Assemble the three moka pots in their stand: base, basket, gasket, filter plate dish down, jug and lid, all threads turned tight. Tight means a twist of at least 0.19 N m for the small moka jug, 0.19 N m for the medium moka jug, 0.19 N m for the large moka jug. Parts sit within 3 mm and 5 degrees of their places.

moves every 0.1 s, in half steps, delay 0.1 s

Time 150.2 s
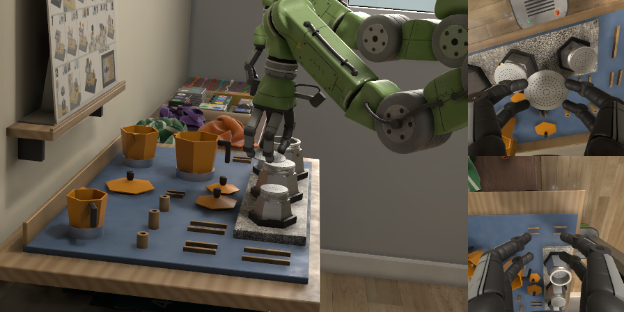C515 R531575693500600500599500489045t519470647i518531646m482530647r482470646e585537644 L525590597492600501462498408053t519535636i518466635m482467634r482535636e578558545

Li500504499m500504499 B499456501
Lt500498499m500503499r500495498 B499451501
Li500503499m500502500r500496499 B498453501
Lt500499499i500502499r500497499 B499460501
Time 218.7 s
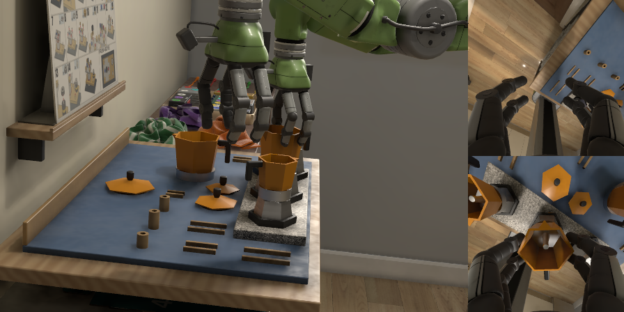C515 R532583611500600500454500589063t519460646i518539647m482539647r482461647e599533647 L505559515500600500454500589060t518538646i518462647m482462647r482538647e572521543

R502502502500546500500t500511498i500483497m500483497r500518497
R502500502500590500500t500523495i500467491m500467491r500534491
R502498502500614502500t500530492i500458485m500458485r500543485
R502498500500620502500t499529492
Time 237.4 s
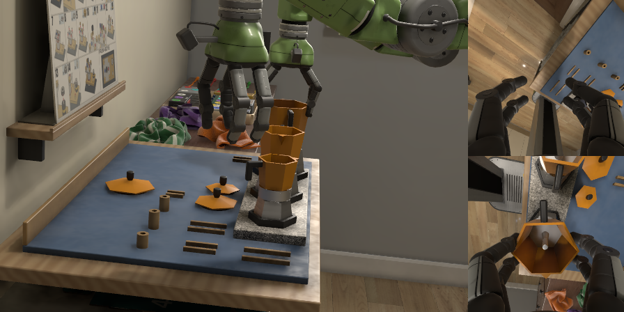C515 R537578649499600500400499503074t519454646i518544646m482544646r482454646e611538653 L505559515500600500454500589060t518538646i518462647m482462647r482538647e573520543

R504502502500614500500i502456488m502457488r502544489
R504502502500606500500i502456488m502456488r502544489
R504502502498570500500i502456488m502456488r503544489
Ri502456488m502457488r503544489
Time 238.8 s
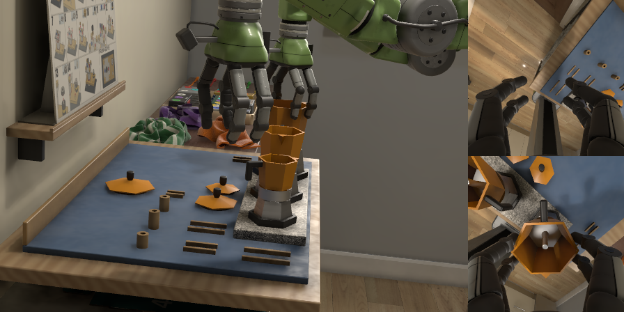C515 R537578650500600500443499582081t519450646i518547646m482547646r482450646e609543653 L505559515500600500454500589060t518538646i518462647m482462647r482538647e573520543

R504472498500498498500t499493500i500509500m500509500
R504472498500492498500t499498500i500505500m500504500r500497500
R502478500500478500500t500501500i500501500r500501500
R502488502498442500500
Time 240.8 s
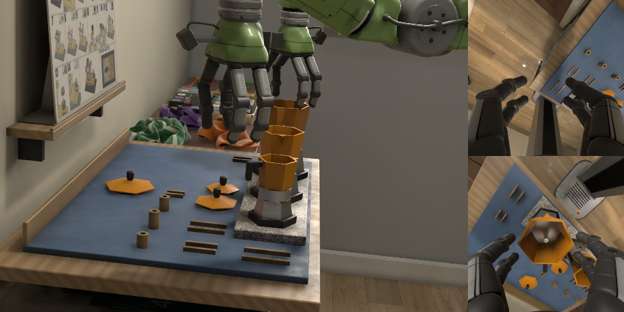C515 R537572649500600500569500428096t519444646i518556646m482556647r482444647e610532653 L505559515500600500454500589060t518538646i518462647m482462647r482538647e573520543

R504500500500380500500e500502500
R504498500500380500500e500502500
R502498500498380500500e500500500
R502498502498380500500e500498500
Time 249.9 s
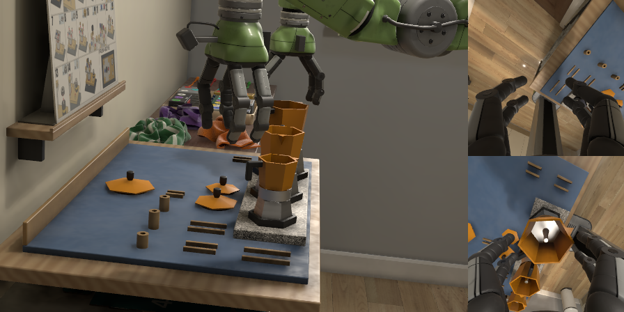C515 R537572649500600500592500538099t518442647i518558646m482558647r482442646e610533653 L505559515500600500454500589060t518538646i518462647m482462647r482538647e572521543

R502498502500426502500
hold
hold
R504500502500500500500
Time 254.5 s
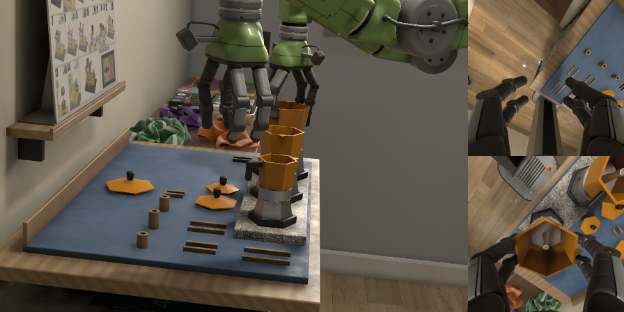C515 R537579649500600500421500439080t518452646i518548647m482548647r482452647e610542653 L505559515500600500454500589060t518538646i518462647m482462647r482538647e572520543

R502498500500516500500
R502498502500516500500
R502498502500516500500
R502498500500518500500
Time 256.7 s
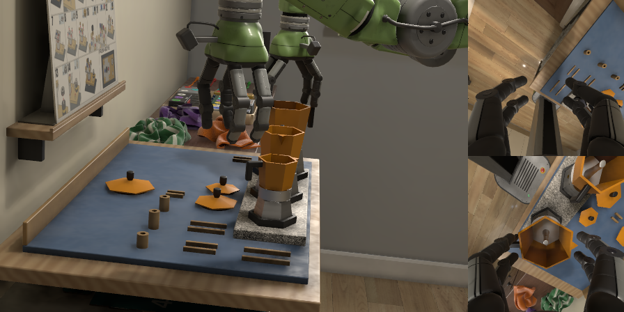C515 R537574649500600500413500451098t518443647i518558647m482557647r482443647e610538653 L505559515500600500454500589060t518538646i518462647m482462647r482538647e572520543

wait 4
R502500500
hold
hold
hold
R498480496500496500500t500505500i500496500m500495500r500506500
R490464487500490500500t500511500i500490500m500489500r500511500
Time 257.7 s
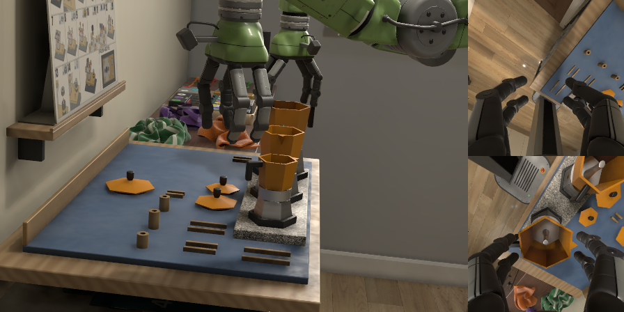C515 R537574649500600500413500451098t518443646i518557647m482557647r482443647e609538653 L505559515500600500454500589060t518538646i518462647m482462647r482538647e572520543

R472466465500472500500t500511500i500489500m500489500r500512500
R455480445500456500500i500489500m500488500r500512500
R444490434500448500500t500504500i500489500m500488500r500512500
R440498435498444502500t500504500i500489500m500488500r500512500
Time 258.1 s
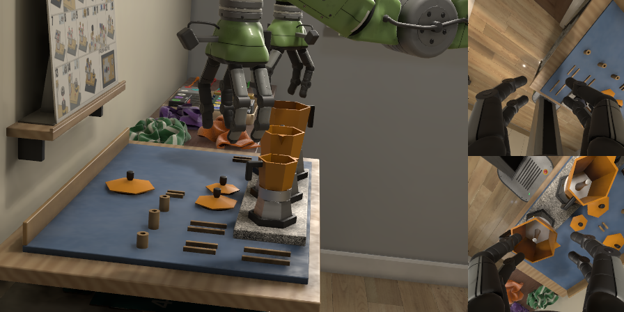C515 R532568643500600500423501436075t518455647i518546647m482545647r482456647e603533652 L505559515500600500454500589060t518538646i518462647m482462647r482538647e572521543

R441514441498442502500t500506500i500488500m500488500r500512500
R442532451498440502500t500507500i500488500m500488500r500512500
R445550462498444502500t500511500i500487500m500488500r500512500
R451564476498448502500t500512500i500488500m500494500r500505500
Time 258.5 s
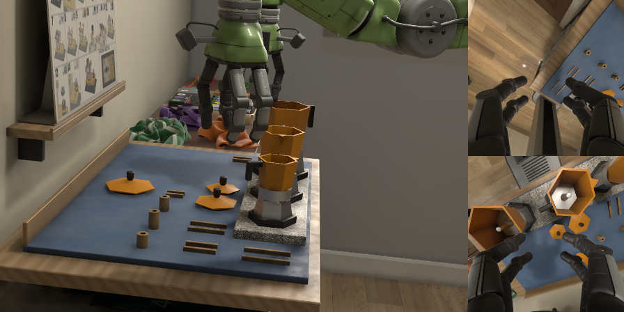C515 R519571630501600500455501411055t518461647i518533647m482531647r482470647e590533648 L505559515500600500454500589060t518538646i518462647m482462647r482538647e572521543

R456574487498452502500t500512500i500494500m500494500r500505500
R461580493498454502500t500505500i500498499m500498500r500502500
R463582496498458502500t500508498i500485495m500484495r500516496
R466582498500462502500t500502500i500498500m500498500r500502500
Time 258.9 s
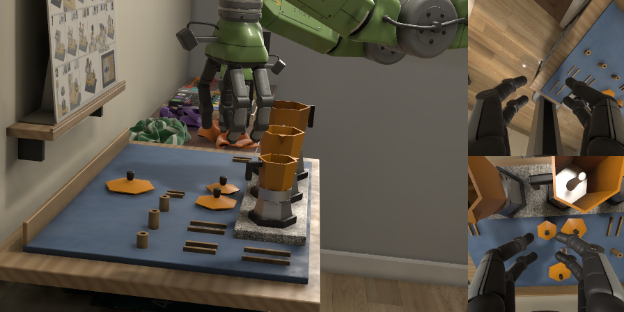C515 R509586626501600500489500401032t518474647i518523647m482523647r482477647e582538645 L505559515500600500454500589060t518538646i518462647m482462647r482538647e573521543

R474576499500470502500t500505499i500495499m500494499r500505499
R484568500498480502500t500515495i500483493m500483493r500517493
R492550501498490502500t500501501i500504501m500504501r500496501
R498532502
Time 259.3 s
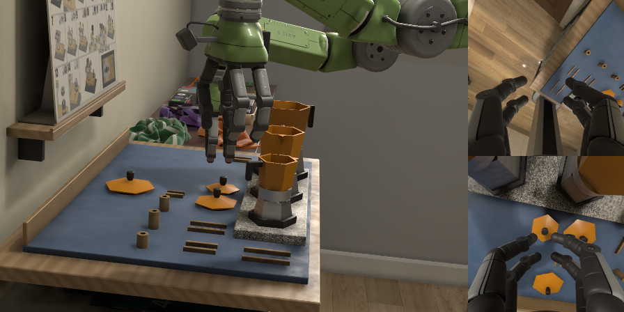C515 R503601625501600500511500401014t518482645i518512644m482512644r482488644e577542644 L505559515500600500454500589060t518538646i518462647m482462647r482538647e573520543

R502518504
hold
hold
hold
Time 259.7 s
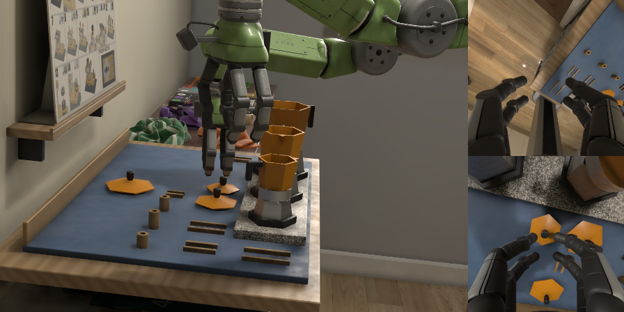C515 R502606625501600500512500401025t518479647i518520646m482520646r482480646e577543644 L505559515500600500454500589060t518538646i518462647m482462647r482538647e573520543

R502500502
hold
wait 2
R502508502
R500516502500498502500
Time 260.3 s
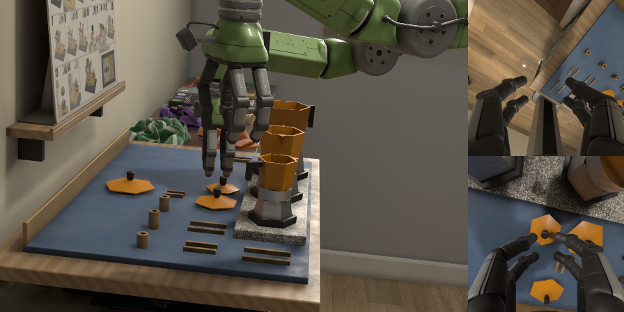C515 R502606625500600500512500401025t518479647i518520647m482521647r482480646e577544644 L505559515500600500454500589060t518538646i518462647m482462647r482538647e573520543

R498522502
R500520500
R500516502
R500512502500498500500
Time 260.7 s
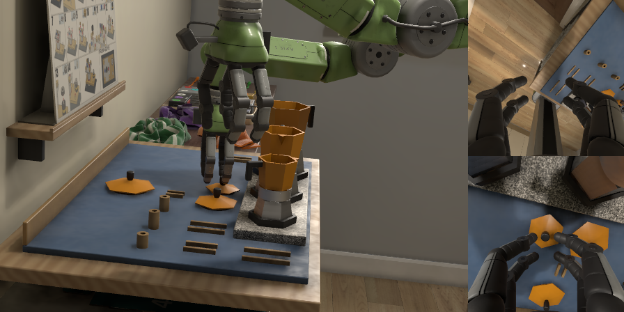C515 R502610625500600500513500401025t518479647i518521647m482521647r482480646e577545644 L505559515500600500454500589060t518538646i518462647m482462647r482538647e573520543

R502506502
hold
hold
hold
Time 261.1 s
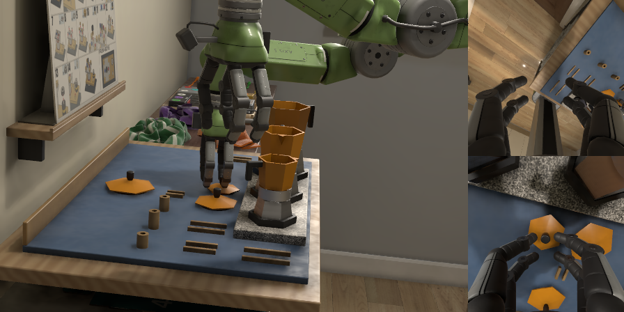C515 R502612626500600500514500401025t518479647i518521647m482521647r482480646e577545644 L505559515500600500454500589060t518538646i518462647m482462647r482538647e573520543

Rt500506500i500495500m500495500r500505500
R502500502
Rt500506500i500495500m500495500r500505500
Rt500506500i500495500m500495500r500505500
Rt500506500i500495500m500495500r500505500
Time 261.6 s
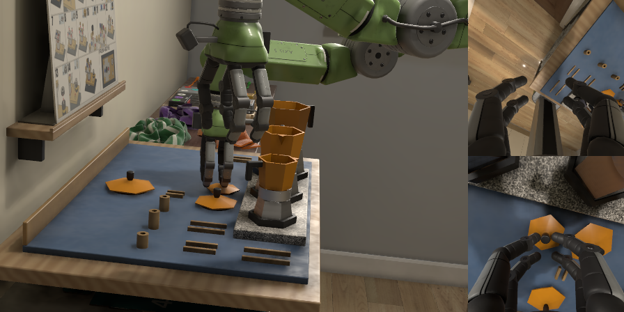C515 R502612626500600500514500401015t518485647i518516647m482516647r482484647e577545644 L505559515500600500454500589060t518538646i518462647m482462647r482538647e573520543

Rt500501500i500499500m500495500r500505500
Rt500500499m500495500r500505500
Ri500500499m500495500r500505500
Rm500495500r500505500
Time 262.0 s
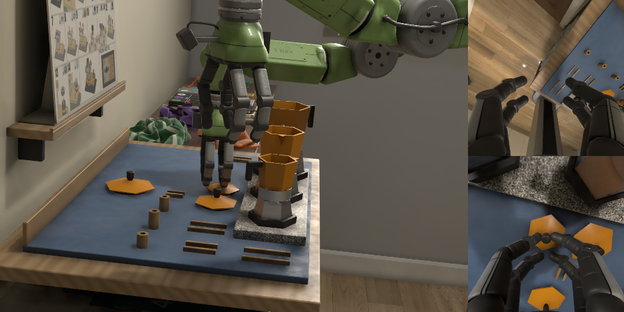C515 R502612626500600500514500401013t518486647i518515647m482511647r482489647e577545644 L505559515500600500454500589060t518538646i518462647m482462647r482538647e573520543

Rm500495500r500505500
Rt500504499i500494498m500496498r500504498
Rt500508497i500488496m500492495r500508495
Rt500510496i500485494m500488493r500512493
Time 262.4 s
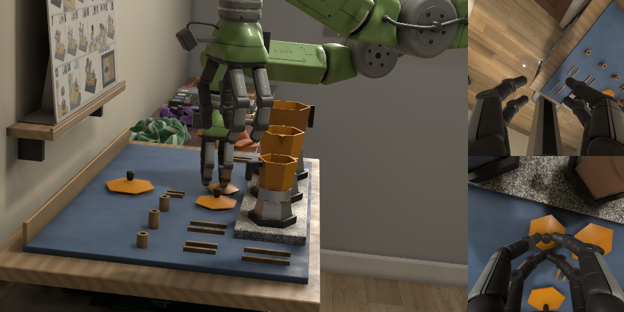C515 R502612626500600500514500401012t518487647i518515647m482507647r482493647e577545644 L505559515500600500454500589060t518538646i518462647m482462647r482538647e573520543

Ri500486495r500511494
hold
hold
R502478498t500510496
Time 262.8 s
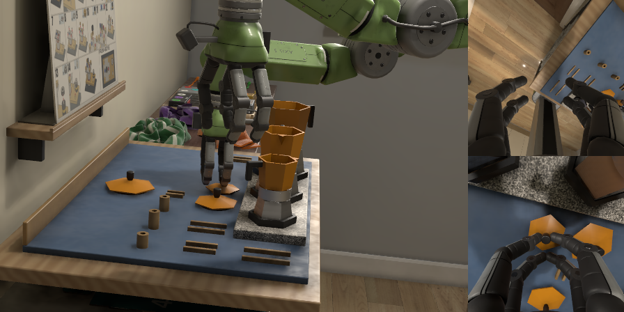C515 R502612626500600500514500401010t518488646i518514646m482506645r482494645e577545644 L505559515500600500454500589060t518538646i518462647m482462647r482538647e573520543

R505454489
R510434467500502500500
R517424442
R521416425500502500500
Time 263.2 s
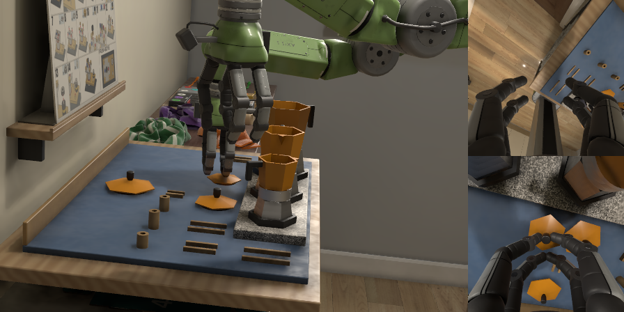C515 R502605623500600500514500401009t518488646i518514646m482506645r482494645e577543643 L505559515500600500454500589060t518538646i518462647m482462647r482538647e573520543

R523416419
R522414415500502498500
R522416415500504498500
R528422412
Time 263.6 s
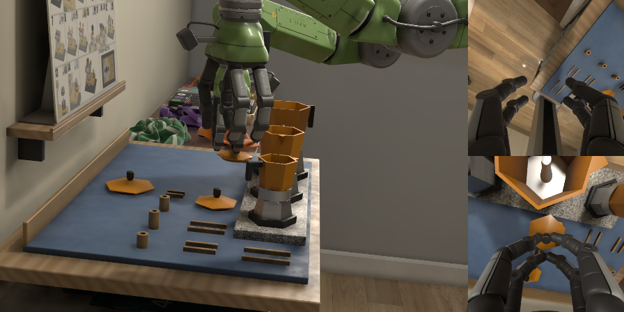C515 R506587606499600501512501401009t518488646i518514646m482506645r482494645e576538637 L505559515500600500454500589060t518538646i518462647m482462647r482538647e573520543

R536432411498504500500
R546452412498504500500
R553474417500504498500
R550494430500504498500
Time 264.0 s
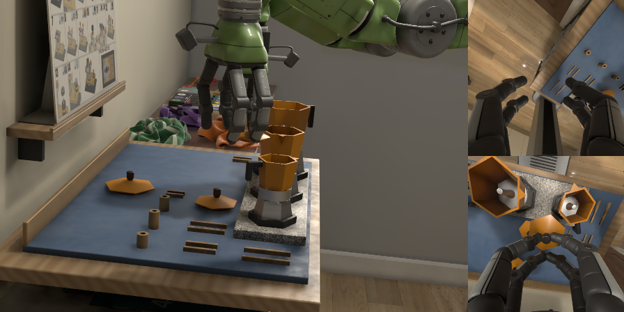C515 R513574587499600500509500400009t518488646i518514646m482506645r482494645e576532629 L505559515500600500454500589060t518538646i518462647m482462647r482538647e573520543

R540510447
R523520473498502500500
R509520493
R502514502
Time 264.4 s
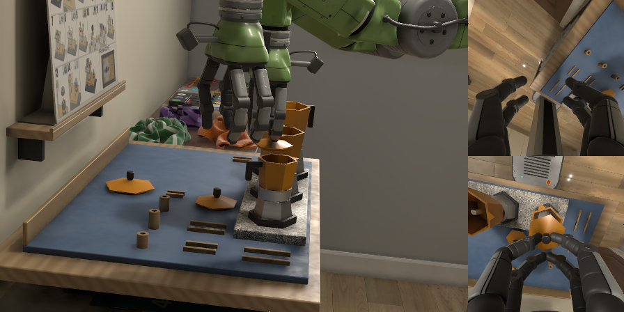C515 R521575575500600501507501400009t518488646i518514646m482506645r482494645e578532624 L505559515500600500454500589060t518538646i518462647m482462647r482538647e573520543

hold
R502500502
hold
hold
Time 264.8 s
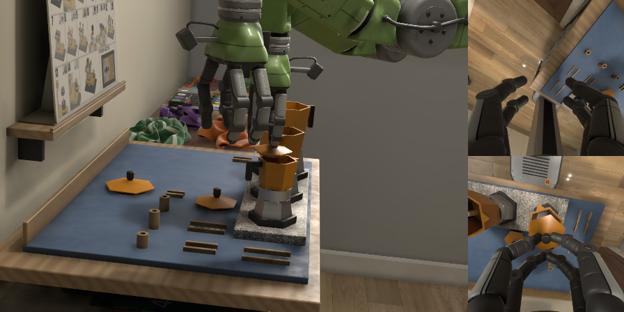C515 R521577575500600500507500400009t518488646i518514646m482506645r482494645e578534624 L505559515500600500454500589060t518538646i518462647m482462647r482538647e573520543

hold
hold
R507498505500502500500
R513498507
R517500506500504500500
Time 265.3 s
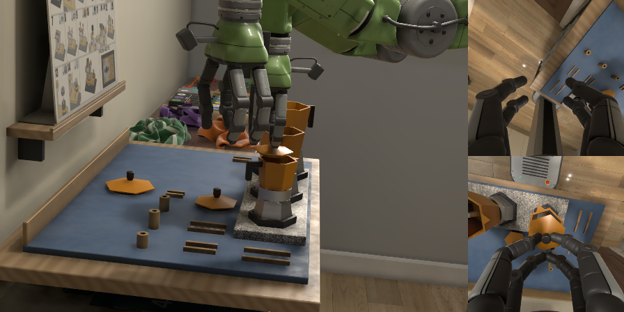C515 R522577576500600500506500400009t518488646i518514646m482506645r482494645e578534624 L505559515500600500454500589060t518538646i518462647m482462647r482538647e573520543

R517500504
R510508503500502500500
R504514502
R502518502
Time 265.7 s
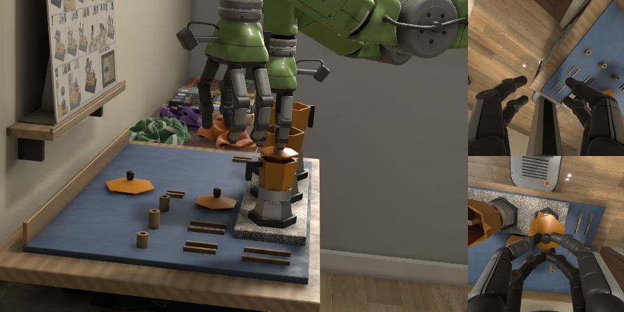C515 R524578576500600500504500400009t518488646i518514646m482506645r482494645e580535625 L505559515500600500454500589060t518538646i518462647m482462647r482538647e573520543

R502514502
R502508502
hold
hold
R502502502t500505498i500493498m500494498r500506498
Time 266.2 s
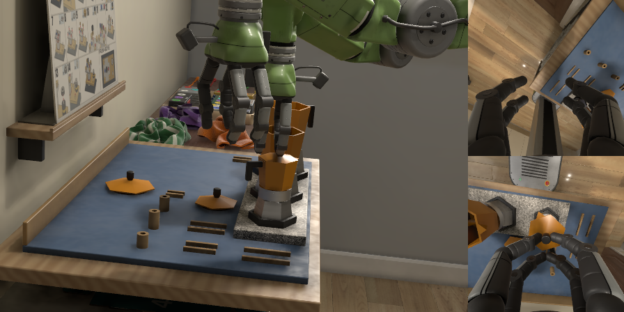C515 R524581576500600500504500400009t518488646i518514646m482506645r482494645e580537626 L505559515500600500454500589060t518538646i518462647m482462647r482538647e573520543

Rt500499500i500499500m500499500r500501500
Ri500501500m500501500r500499500
R502500502t500499500i500502500m500502500r500499500
Rt500498500i500502500r500498500
Rt500497500i500503500m500503500r500497500
Rt500492500i500509500m500511500r500488500
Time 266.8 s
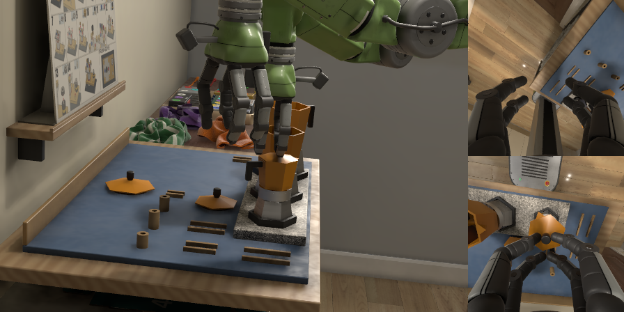C515 R524581576500600500504500400014t518486647i518516647m482508646r482492646e580537626 L505559515500600500454500589060t518538646i518462647m482462647r482538647e572520543

Rt500495500i500509500m500512500
Rt500497500i500505500r500491501
Ri500499500r500495501
R498484504
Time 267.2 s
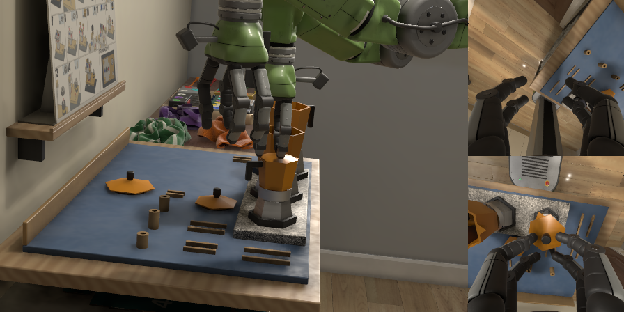C515 R524581576500600500504500400028t518479647i518524647m482519646r482482646e580537626 L505559515500600500454500589060t518538646i518462647m482462647r482538647e573520543

R493462505500502500500
R468468516500510500500r500499500
R432502534500518500500
R418542558500520500500e457504513
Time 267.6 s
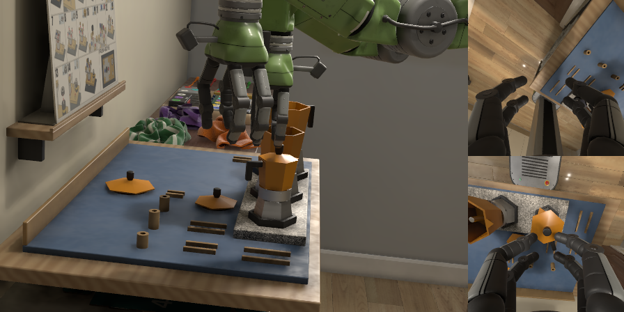C515 R521576577500600500502500400026t518479647i518521647m482520646r482479647e578534625 L505559515500600500454500589060t518538646i518462647m482462647r482538647e573520543

R427566577500520500500e471514528
R444580587500516502500
R456582590498514502500
R467574580498510502500
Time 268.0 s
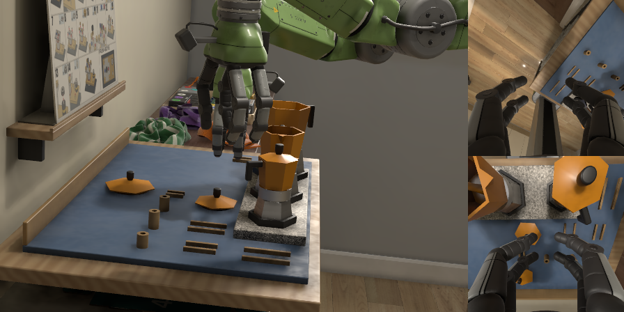C515 R505588591501600500488501401026t518479647i518521647m482520646r482479647e571536630 L504559515500600500454500589060t518538646i518462647m482462647r482538647e572521543

R476566565500508502500
R485552540500506502500
R494540519
R499522506
